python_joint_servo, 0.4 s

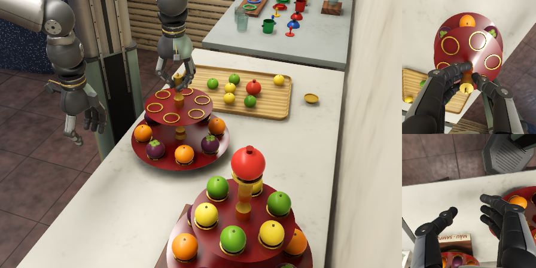R joints 99 55 -123 120 -65 -8 29, 419 -286 984, -1 0 -100, -54 84 1, 44, tips 0 -31 145, 23 29 146, 0 30 146, -23 29 146. L joints 117 -1 -129 110 -45 13 -106, 429 -12 1044, 0 1 -100, -54 -84 -1, 14, tips 0 13 143, 23 -4 142, 0 -18 147, -23 -14 146. Torso joints 886. Base. Camera 1198 -473 1585, -63 45 -63, 58 82 0
right.servo_j([1.724, 0.961, -2.142, 2.091, -1.138, -0.135, 0.500])
right.gripper.move(0.044)
right.move_thumb(0.000, -0.031, 0.145)
right.move_index(0.023, 0.029, 0.146)
right.move_middle(0.000, 0.030, 0.146)
right.move_ring(-0.023, 0.029, 0.146)
left.servo_j([2.044, -0.018, -2.259, 1.917, -0.783, 0.230, -1.854])
left.gripper.move(0.014)
left.move_thumb(0.000, 0.013, 0.143)
left.move_index(0.023, -0.004, 0.142)
left.move_middle(0.000, -0.018, 0.147)
left.move_ring(-0.023, -0.014, 0.146)
torso.move(0.886)
base.move(0.000, 0.000, 0.000)

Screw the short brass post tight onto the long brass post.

right.move_middle(0.000, 0.031, 0.146)
left.servo_j([2.067, -0.034, -2.288, 1.929, -0.735, 0.238, -2.114])
left.gripper.move(0.000)
left.move_thumb(0.000, -0.005, 0.134)
left.move_middle(0.000, -0.002, 0.140)
left.move_ring(-0.023, -0.003, 0.142)
